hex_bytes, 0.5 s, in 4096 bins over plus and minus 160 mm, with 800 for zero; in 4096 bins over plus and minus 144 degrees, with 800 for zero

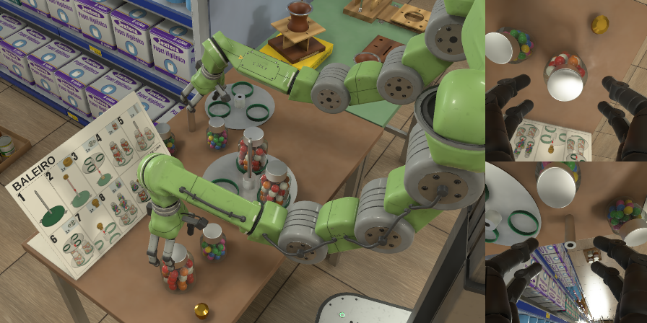R -122 1038 1218, -26 91 31, -75 1 -66, 66, tips 18 -41 147, 18 41 147, -18 41 147, -18 -41 147. L -157 1042 699, 0 100 0, -36 0 -93, 87, tips 19 51 146, 18 -52 146, -18 -52 147, -18 52 147. Base. Camera 1197, 0 73 68, 100 0 0

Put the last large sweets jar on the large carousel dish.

614840A367D57C37B07848008008008008008008008008008008008008007F77F68008008004D6800800800800800800800800800800800800800800800
